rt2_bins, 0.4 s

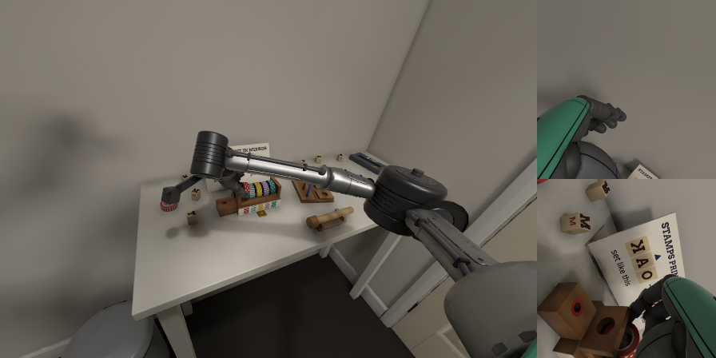R 599 -178 67, 4 -57 -82, 100 5 2, 23, tips 15 21 124, 15 72 125, 7 45 63, -10 43 56, -22 42 51. L 455 80 414, 54 -78 -32, -80 -60 9, 96, tips 15 12 123, 21 -106 124, 4 -106 125, -13 -107 122, -28 -104 102. Base. Head -25 21. Camera 198 -39 386, 73 -40 -55, -41 -91 11

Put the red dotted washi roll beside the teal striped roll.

0 128 128 125 127 130 126 234 128 128 128 128 128 128 128 128 128 128 128 128 128 128 128 128 128 128 128 128 128 0 128 128 128 128 128 128 128 128 128 128 128 128 128 128 128 128 128 128 128 128
